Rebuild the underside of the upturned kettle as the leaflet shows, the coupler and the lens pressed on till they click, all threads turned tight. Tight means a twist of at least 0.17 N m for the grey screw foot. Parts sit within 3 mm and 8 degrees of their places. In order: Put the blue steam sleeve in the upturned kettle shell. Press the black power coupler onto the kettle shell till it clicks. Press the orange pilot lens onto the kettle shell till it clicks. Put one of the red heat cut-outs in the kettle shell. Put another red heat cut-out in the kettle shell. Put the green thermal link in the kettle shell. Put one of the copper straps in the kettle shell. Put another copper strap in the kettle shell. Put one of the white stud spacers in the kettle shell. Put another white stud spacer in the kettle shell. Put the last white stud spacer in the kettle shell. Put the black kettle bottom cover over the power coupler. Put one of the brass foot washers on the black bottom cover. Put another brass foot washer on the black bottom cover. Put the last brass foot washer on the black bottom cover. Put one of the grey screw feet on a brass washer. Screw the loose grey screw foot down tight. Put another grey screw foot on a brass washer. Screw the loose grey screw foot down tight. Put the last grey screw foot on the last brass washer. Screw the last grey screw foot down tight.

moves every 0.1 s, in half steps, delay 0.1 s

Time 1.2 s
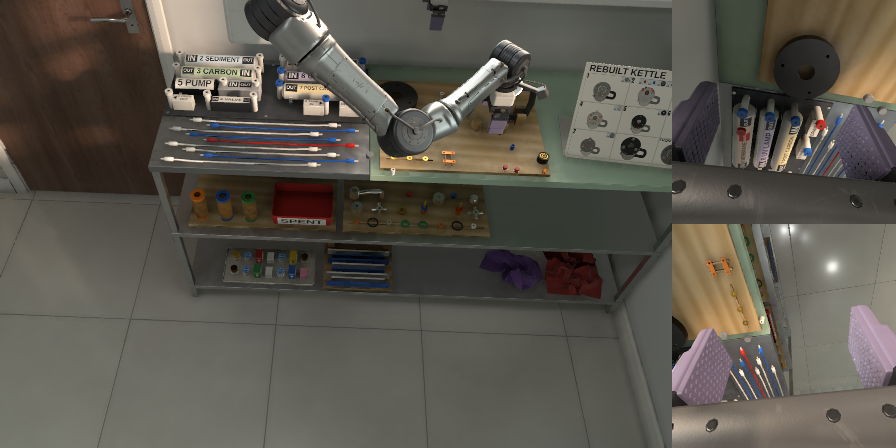C554 R609782539500600500498500400094e545748489 L585797666500600500499500400094e508769684

hold
B500500498
B501500492
B503500484
B504500475
B505500467
B506500459
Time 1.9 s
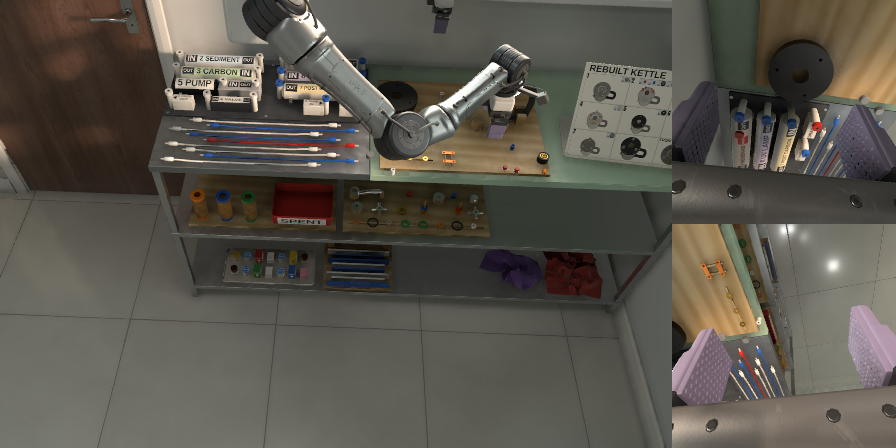C554 R608782532500600500493500400094e541748484 L591797660500600500493500400094e516769681

B508501451
B510501444
B511501438
B512502433
B512503428
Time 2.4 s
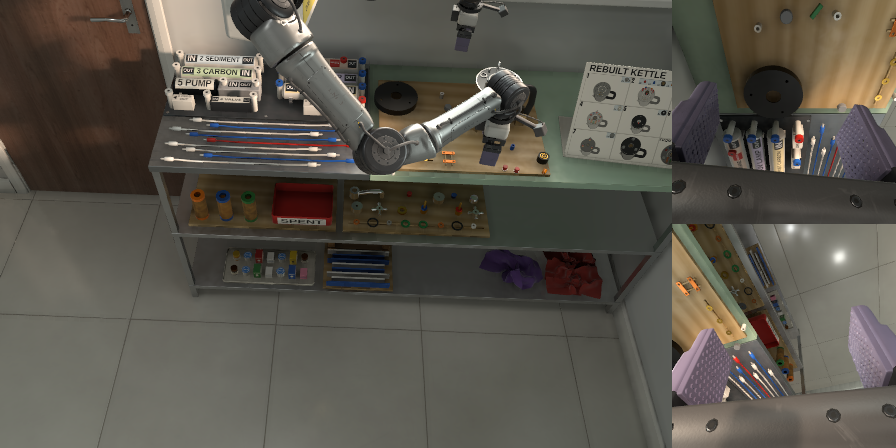C554 R602782509500600500476500403094e529748474 L607797638500600500476500403094e535769672

B513503423
B514504419
B515506416
B515507414
B515508413
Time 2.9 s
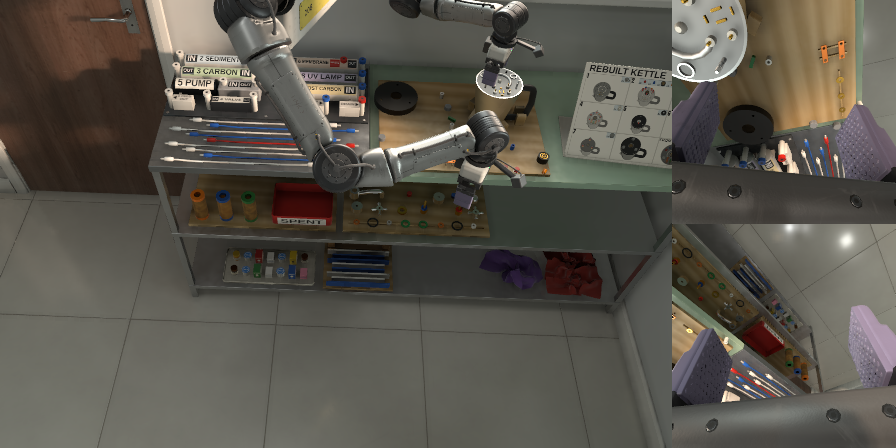C554 R584782475500600500450500413094e505748462 L625798598500600500451500413094e565769651

B514509413
B513509413
B513510414
B512511416
B510511419
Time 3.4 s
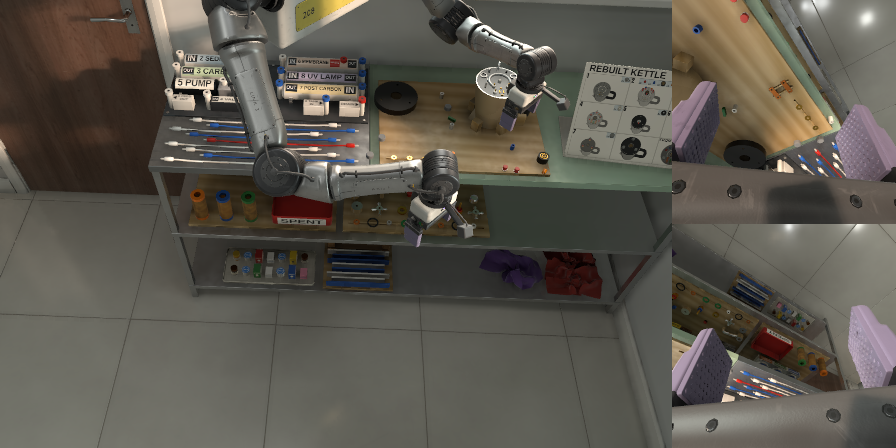C554 R556782448500600500426500433094e476748460 L632798552500600500426500433094e592769620

B509510423
B508510427
B507510432
B505509438
B504508445
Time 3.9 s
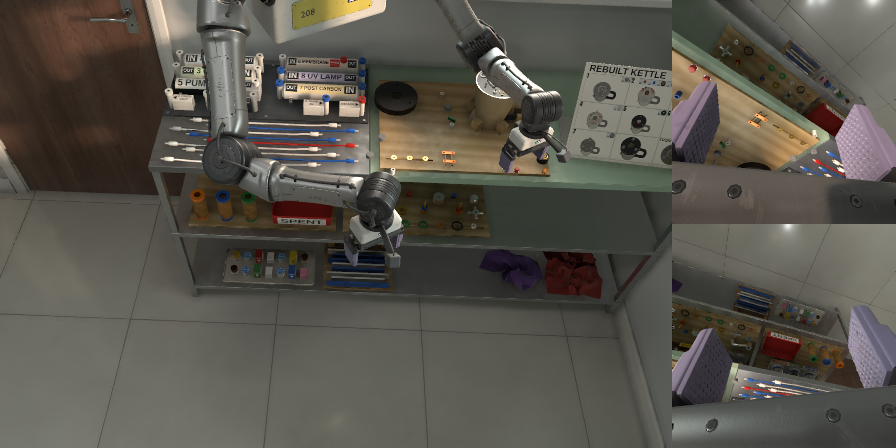C554 R525782434500600500411500455094e451748467 L627797513500600500411500455094e606769590

B503507452
B503506459
B502505467
B501504475
B501503483
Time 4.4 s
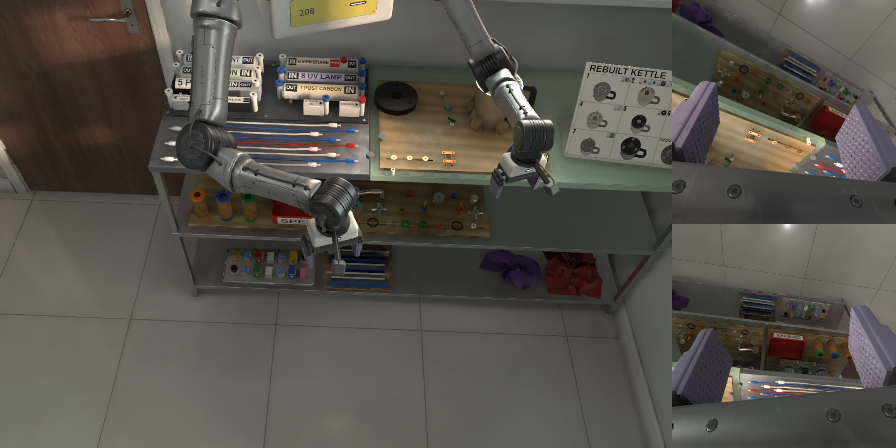C554 R504782431500600500404500471094e437748476 L618797492500600500404500471094e611769572

B501501491
hold
hold
hold
hold
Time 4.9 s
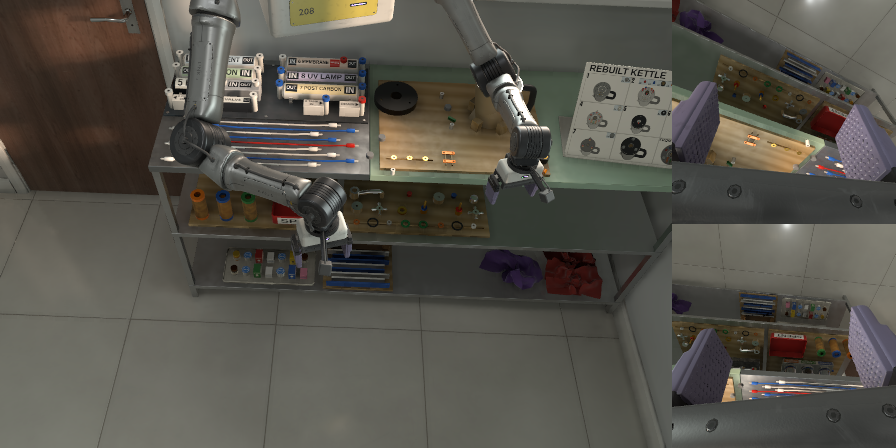C554 R500782431500600500403500474094e435748478 L616798489500600500404500474094e611769568

hold
R479500499 L505510518500492500460
R457500496 L512522536500482500460
R426502497 L519538562500470500460
R408500495 L527546580500460500500
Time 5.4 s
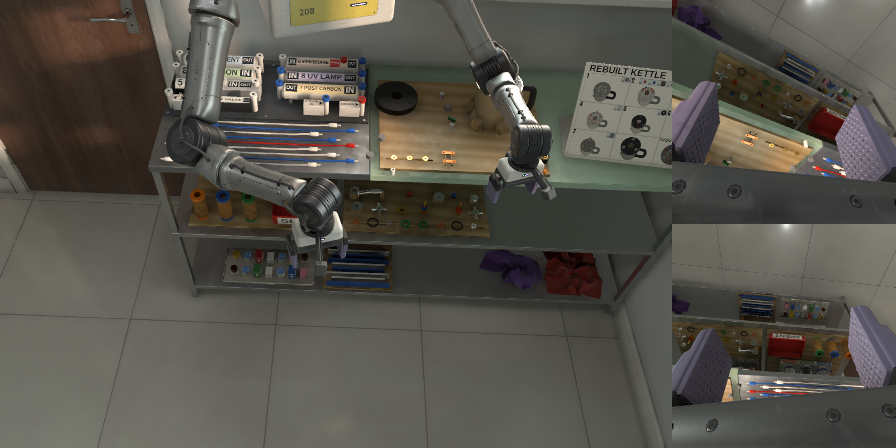C554 R496782431500600500403500474094e431748479 L617799492500600500405500468094e611770572

R395500493 L531552592500454500500
R390500493 L533554596500452500460
R390500493 L533556596500452500460
R390500493 L533556596500454500460
R390502493 L533556596501454498465
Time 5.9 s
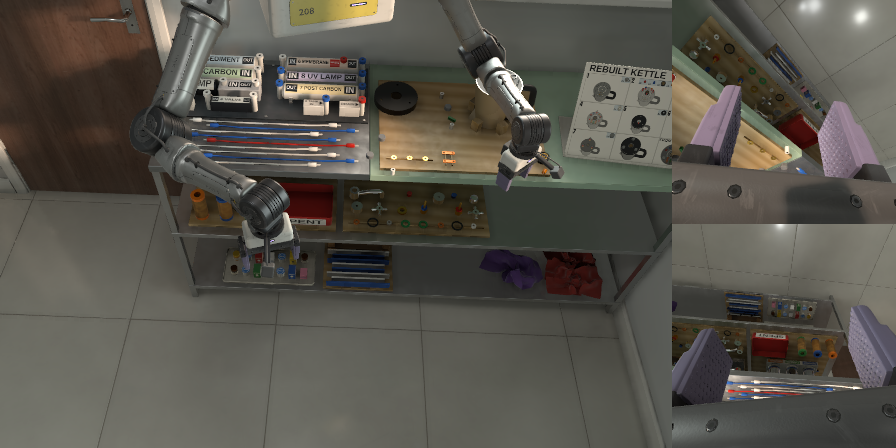C554 R470782429500600500403500474094e411746484 L625812514500600500425499434058e606773594

R391500491 L533556596501452498500
R390500493 L533556596500452500500
R388500492 L532556595500452500500
R388500492 L533556596500452500500
R391500491 L533556596501452498500
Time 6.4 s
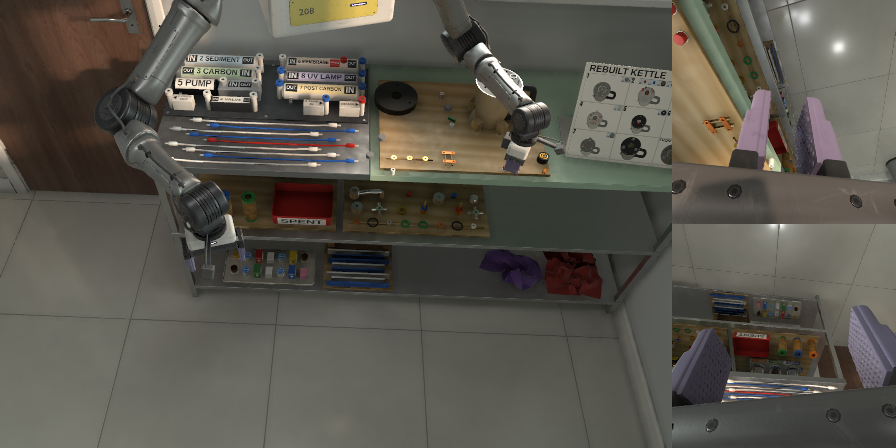C554 R439782427500600500403500474094e389739494 L634828541500600500463499407023e594774614

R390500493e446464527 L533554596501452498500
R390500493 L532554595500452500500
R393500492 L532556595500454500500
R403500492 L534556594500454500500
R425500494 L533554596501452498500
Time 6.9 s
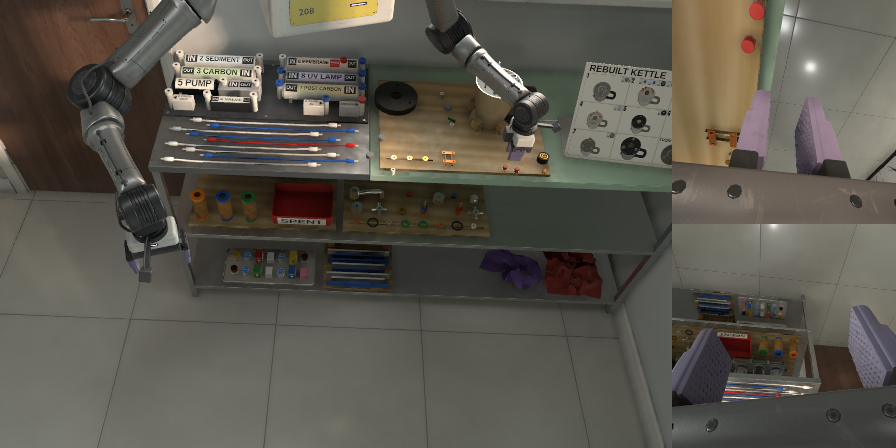C554 R413782426500600500403500474094e379732500 L642842564500600499501499400023e587774620

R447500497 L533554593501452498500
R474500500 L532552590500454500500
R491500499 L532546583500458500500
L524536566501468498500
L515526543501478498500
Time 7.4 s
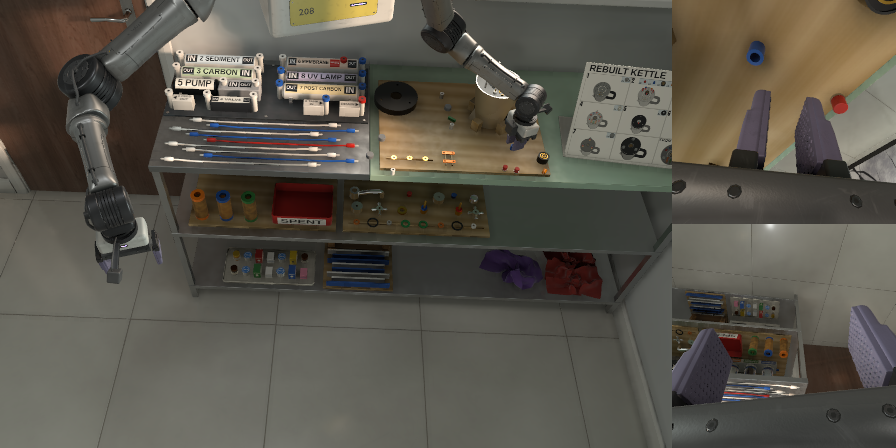C554 R401782425500600500403500474094e376729502 L651855587499600499541500409023e585775621

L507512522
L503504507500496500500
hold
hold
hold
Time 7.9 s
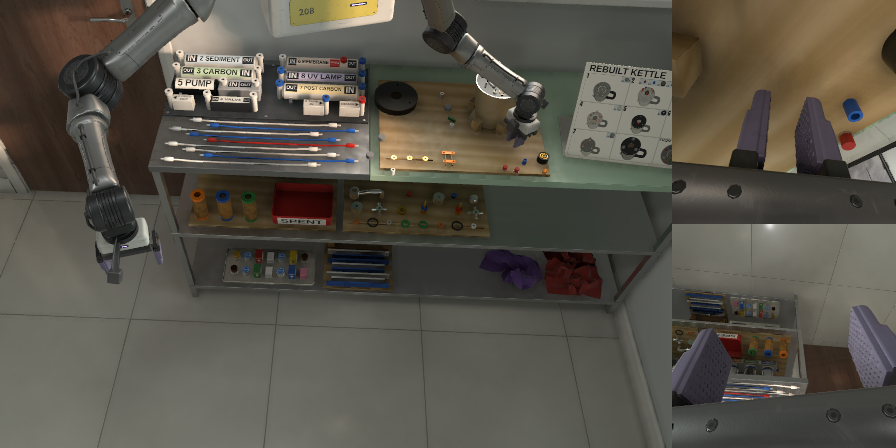C554 R401782425500600500403500474094e376729502 L653859593500600500551500414023e585775620

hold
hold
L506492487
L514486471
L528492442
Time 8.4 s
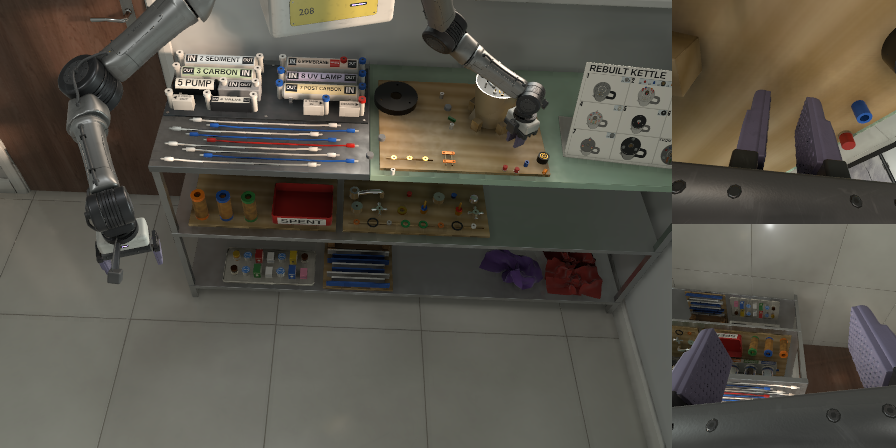C554 R401782425500600500403500474094e376729502 L653858592500600500551500414023e586775619

L536504423
L534508426
L525504447
L511502476
L503502492
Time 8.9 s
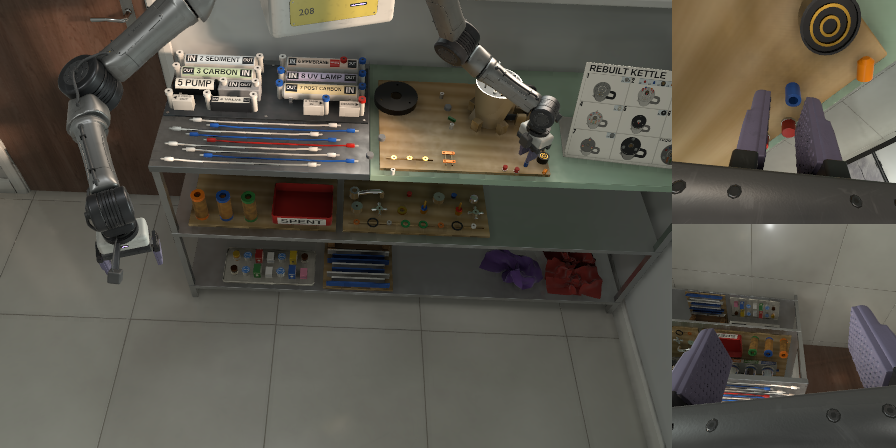C554 R401782425500600500403500474094e376729502 L660858577500600500551500414023e594776608

hold
hold
L500510500
L500520500
L500524500
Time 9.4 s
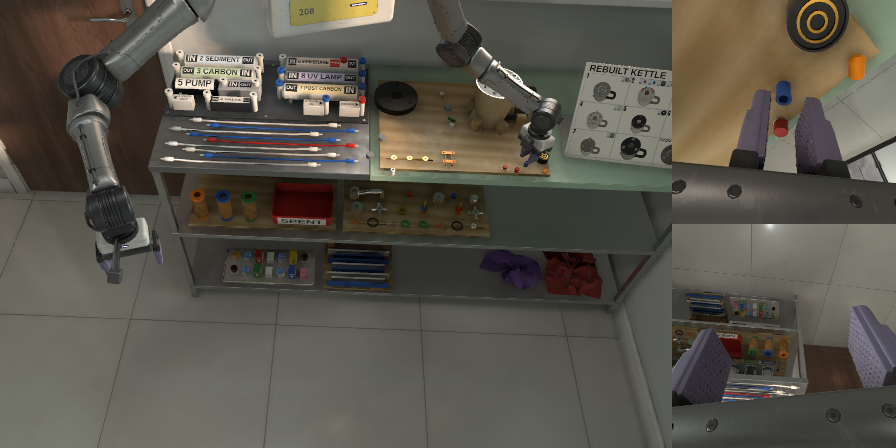C554 R401782425500600500403500474094e376729502 L661860576500600500551500414023e595777606

L500522500
L500520500
L500516500
L500510500
hold
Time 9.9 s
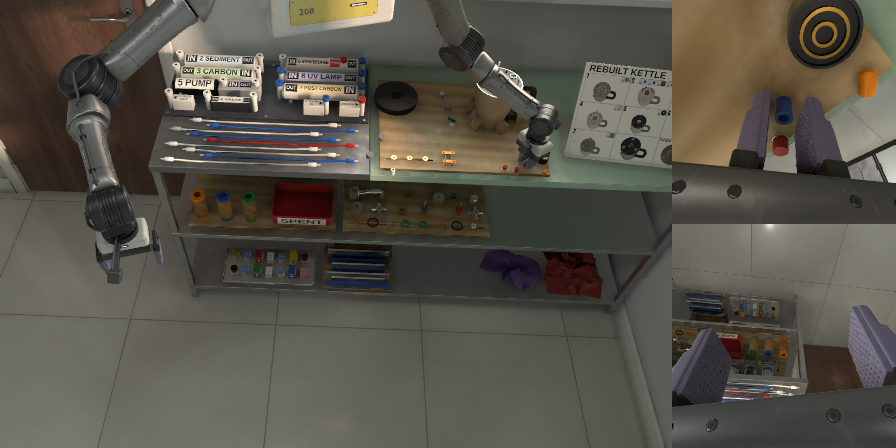C554 R401782425500600500403500474094e376729502 L661865576500600500551500414023e596777603

hold
L500500500500500500487
hold
hold
hold
hold
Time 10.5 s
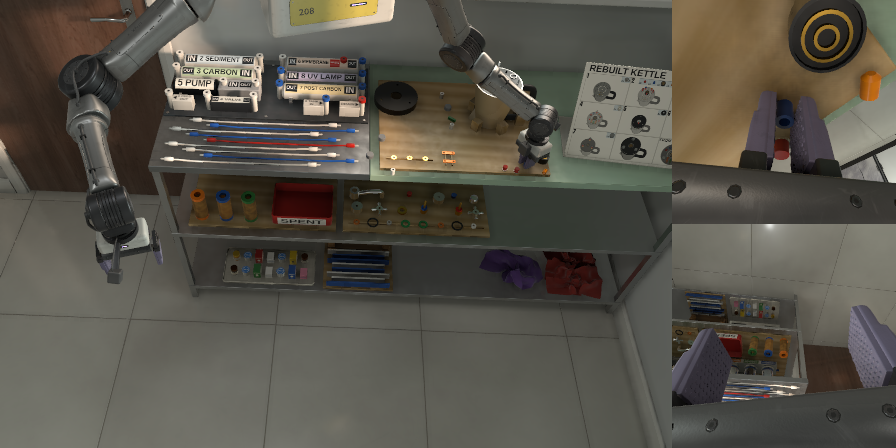C554 R401782425500600500403500474094e376729502 L661865576500600500550500414013e596777603

hold
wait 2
L500480500
L499460502
L496440509
L492430519500498500500
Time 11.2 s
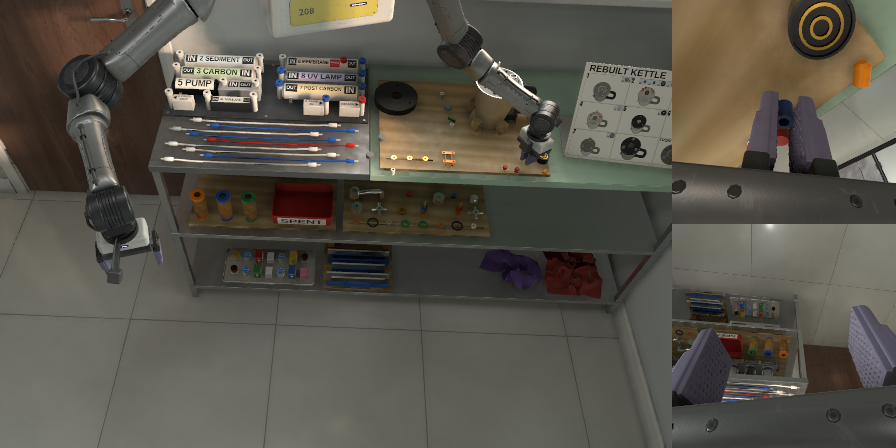C554 R401782425500600500403500474094e376729502 L661860576500600500550500414013e595777606

L485420533500496500500
L479416546502494501500
L474416555502494501500
L475414557500492500500
L472416561499492502500
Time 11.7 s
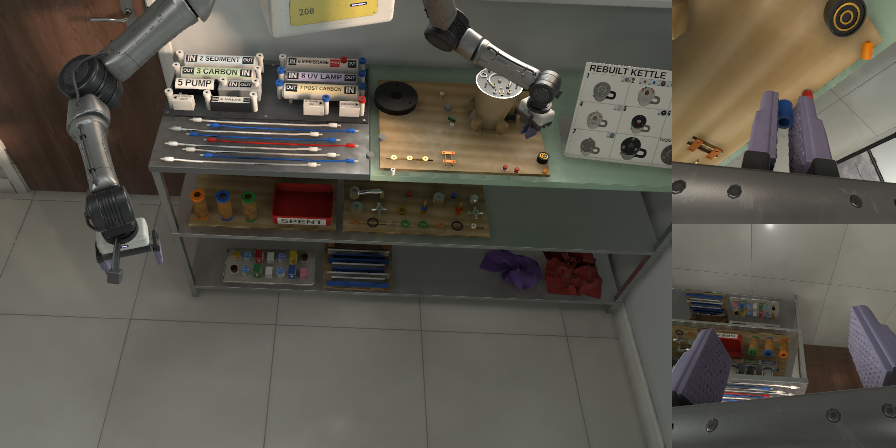C554 R401782425500600500403500474094e376729502 L656839586500600500554500416013e587774622

L471416562499492502500
L470418564500492500500
L469424570500492500500
L465438580500492500500
L462454587500490500500
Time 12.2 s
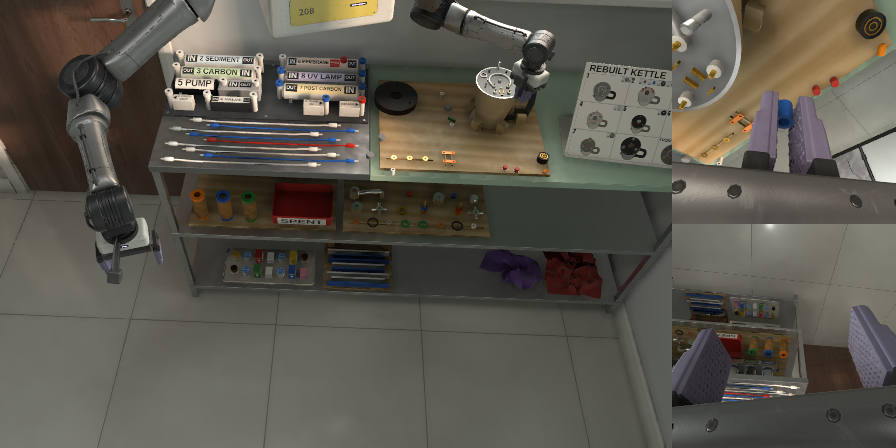C554 R401782425500600500403500474094e376729502 L649818603501600500560500420013e576768638

L455474595501490503500
L456488598501492503500
L454496599500492500500
L456502598500492500500
L460514586500492500500
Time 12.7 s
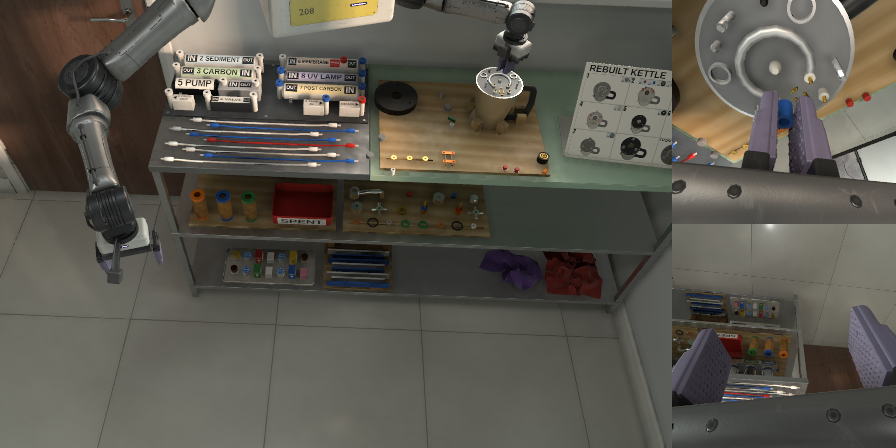C554 R401782425500600500403500474094e376729502 L638813628500600500566500425013e561760649

L470528569500494500500
L481536540
L491536518
L499524504
hold
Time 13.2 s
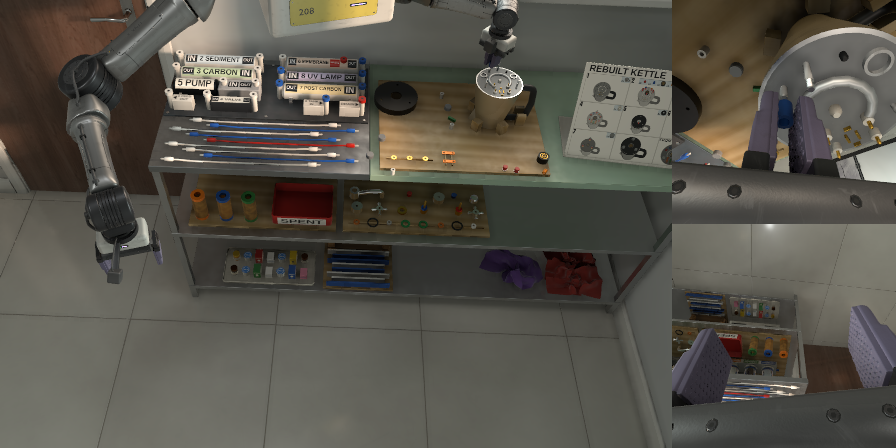C554 R401782425500600500403500474094e376729502 L632820640500600500568500427013e553757652

hold
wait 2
L499502497
L499504497
L499506497
hold
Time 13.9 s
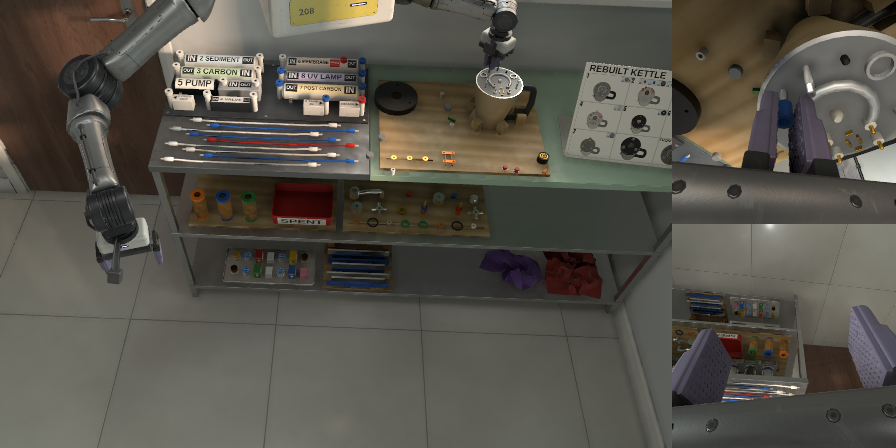C554 R401782425500600500403500474094e376729502 L632821640500600500568500427013e553758651

L500506500
L500508500
L500510500
L500510500
L500512500
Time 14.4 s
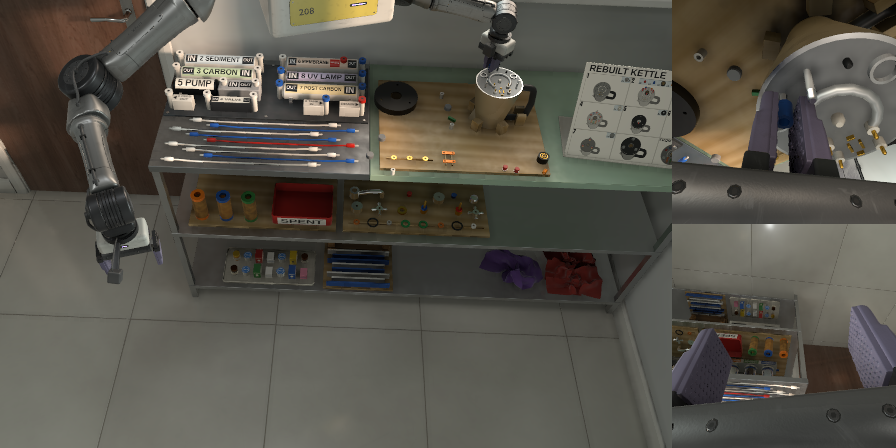C554 R401782425500600500403500474094e376729502 L632823640500600500568500427013e553759651

L500512500
hold
L500504500500500500504
hold
hold
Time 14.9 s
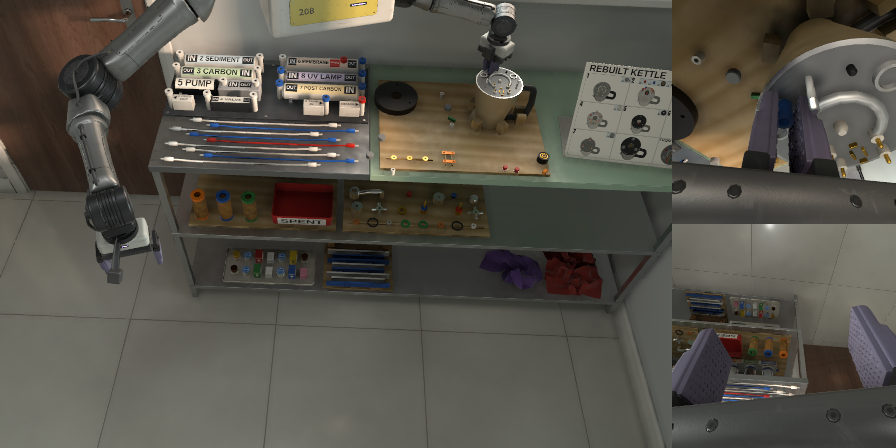C554 R401782425500600500403500474094e376729502 L632825640500600500568500427014e553759650

hold
hold
hold
L500480500
L501460498
L509444489500496500500
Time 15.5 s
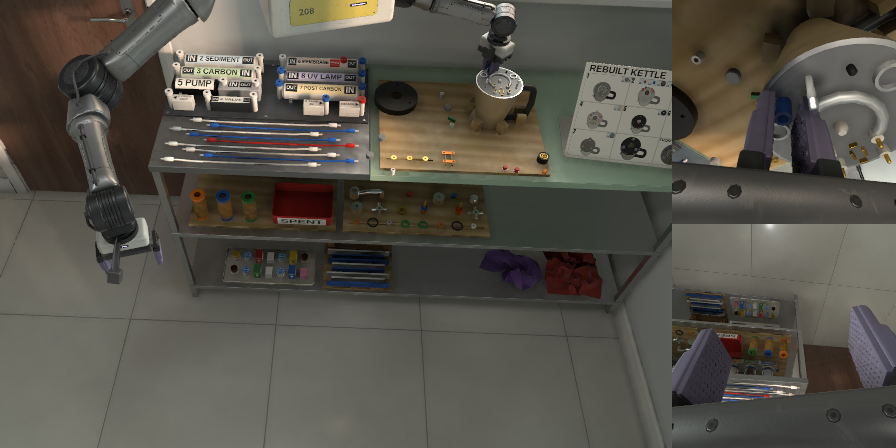C554 R401782425500600500403500474094e376729502 L632824640500600500568500427017e553759650

L519442474500494500500
L538452453500490500500
L551470433500486500529
L562486419500482500500
L564498413500482500500
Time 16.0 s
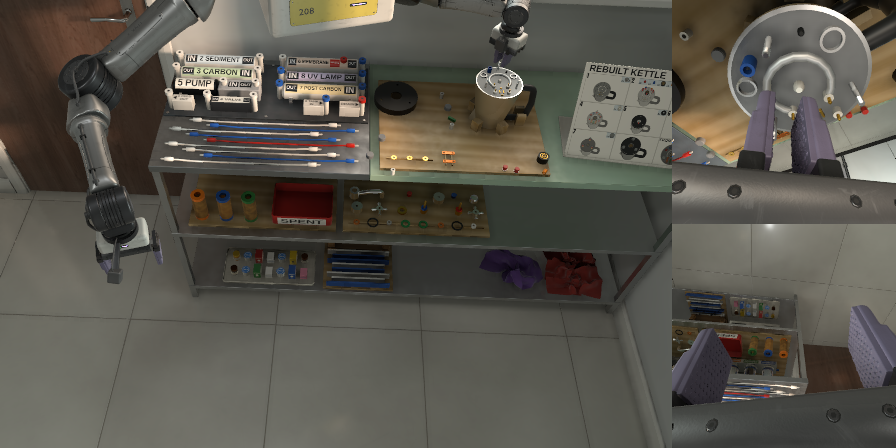C554 R401782425500600500403500474094e376729502 L639811631500600500573500432017e559759650

L565508416500482500500
L565518416500482500500
L560534419500480500500e569528442
L556550425500480500500
L549568436500482500500
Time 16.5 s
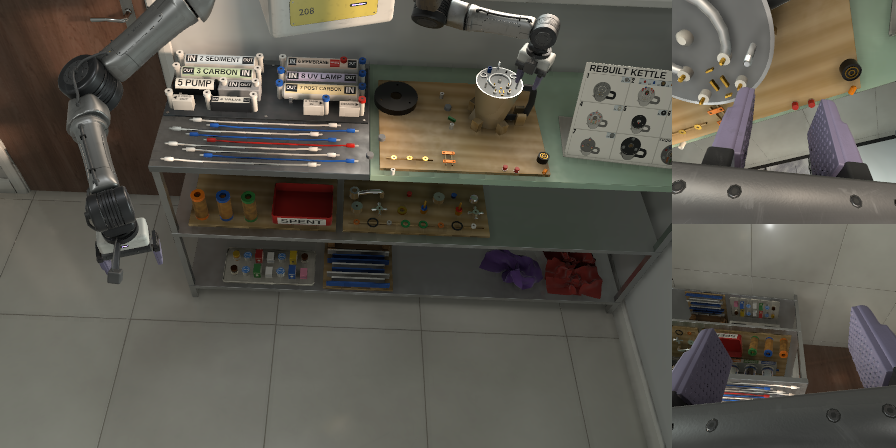C554 R401782425500600500403500474094e376729502 L655815609500600500584500445046e578768636

L544578440500484500500
L539584447500484500500
L539586447499484497500
L538586449499484497500
L538586449501484498500
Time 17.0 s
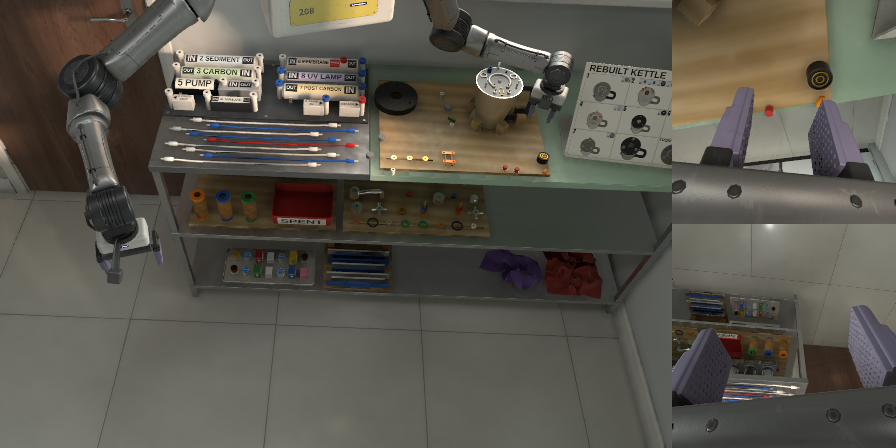C554 R401782425500600500403500474094e376729502 L667834594500600500591500459046e590774618

L537584450500484500500
L533578457500486500500
L520564473
L508546488499496497500
L501524498
